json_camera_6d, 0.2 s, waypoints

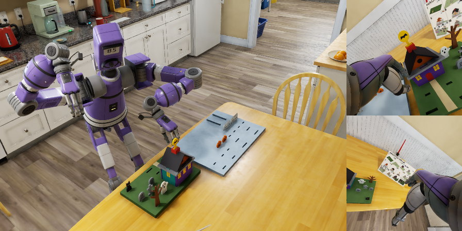R -383 -39 1206, 5 83 56, 43 48 -76, 96, tips 15 -12 123, 21 106 124, 4 106 125, -13 107 122. L -12 134 1539, 18 88 44, -77 -15 62, 22, tips 15 -28 124, 24 -65 126, 6 -66 125, -10 -40 66. Base. Camera 1111, -5 -83 -55
{"right": {"position": [-0.383, -0.039, 1.206], "rotation": [0.902, -0.278, 0.330, 0.428, 0.484, -0.763], "gripper": 0.096, "thumb": [0.015, -0.012, 0.123], "index": [0.021, 0.106, 0.124], "middle": [0.004, 0.106, 0.125], "ring": [-0.013, 0.107, 0.122]}, "left": {"position": [-0.012, 0.134, 1.539], "rotation": [-0.612, 0.449, -0.651, -0.769, -0.147, 0.622], "gripper": 0.022, "thumb": [0.015, -0.028, 0.124], "index": [0.024, -0.065, 0.126], "middle": [0.006, -0.066, 0.125], "ring": [-0.010, -0.040, 0.066]}, "base": [0.000, 0.000, 0.000]}

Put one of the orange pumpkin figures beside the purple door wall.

{"right": {"position": [-0.383, -0.040, 1.205], "rotation": [0.902, -0.278, 0.330, 0.428, 0.484, -0.764], "gripper": 0.096, "thumb": [0.015, -0.012, 0.123], "index": [0.021, 0.106, 0.124], "middle": [0.004, 0.106, 0.125], "ring": [-0.013, 0.107, 0.122]}, "left": {"position": [0.039, 0.131, 1.555], "rotation": [-0.612, 0.448, -0.651, -0.761, -0.109, 0.640], "gripper": 0.022, "thumb": [0.015, -0.028, 0.124], "index": [0.024, -0.065, 0.126], "middle": [0.006, -0.066, 0.125], "ring": [-0.010, -0.041, 0.066]}, "base": [0.000, 0.000, 0.000]}
